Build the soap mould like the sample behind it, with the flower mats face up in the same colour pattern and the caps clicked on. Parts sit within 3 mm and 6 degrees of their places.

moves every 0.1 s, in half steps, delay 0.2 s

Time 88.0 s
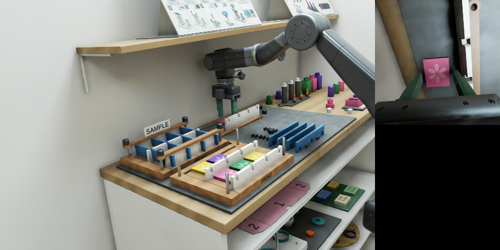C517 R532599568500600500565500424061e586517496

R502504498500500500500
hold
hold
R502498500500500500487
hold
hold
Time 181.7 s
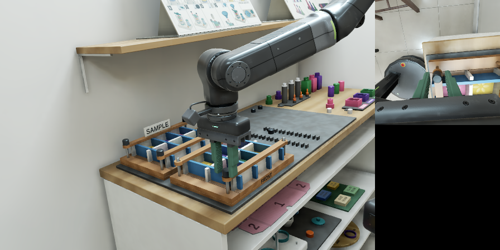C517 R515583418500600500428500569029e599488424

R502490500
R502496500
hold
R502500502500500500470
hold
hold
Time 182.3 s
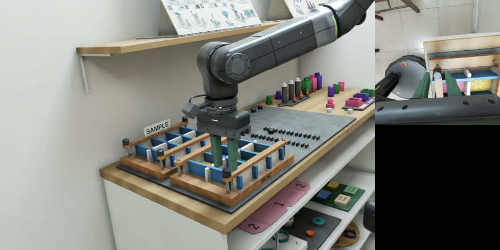C517 R515581418500600500428500569029e600487425

hold
hold
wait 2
R502502500
R502508500
R502518500
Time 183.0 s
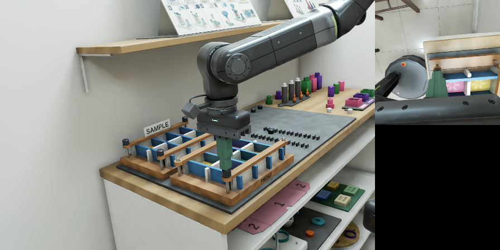C517 R515581418500600500428500569000e600487425

R502526500
R502530500
R500532500
hold
hold
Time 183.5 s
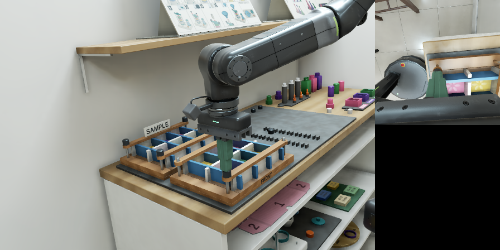C517 R515582418499600500428499569000e600487424

R500514502
R502498502
R503490510
R508484525500500502540
R516482551
R522482576
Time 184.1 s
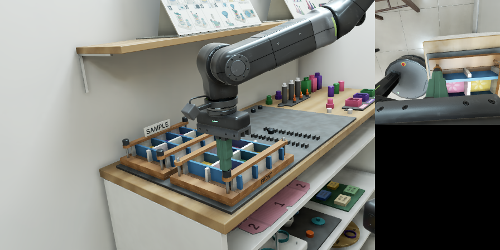C517 R515581420501600500428500569000e601487426

R525484592
R528486601
R530490603
R530492603
R528496603
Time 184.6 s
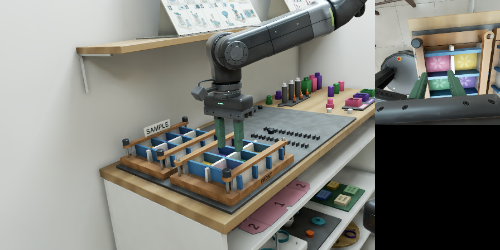C517 R522577443500600500428500569040e608483435

R528498603
R530502603
R530504603
R528508603
R528510601
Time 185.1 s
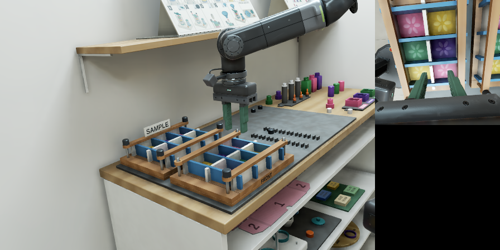C517 R529577471500600500428500569040e610482444

R530514601
R530516601
R528520601
R528522599
R528524599
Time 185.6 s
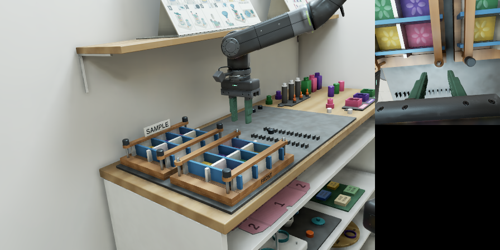C517 R537581500500600500428500569040e607485455

R528524599
R530522599
R530518601
R528516601
R528514599
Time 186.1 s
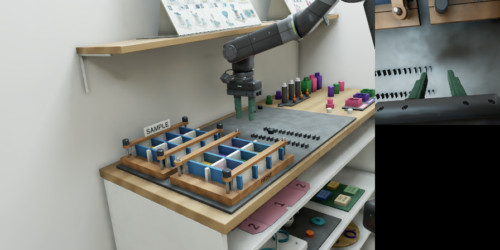C517 R544587528500600500428500569040e603490470

R530512599
R530510601
R530508601
R530506601
R528504601
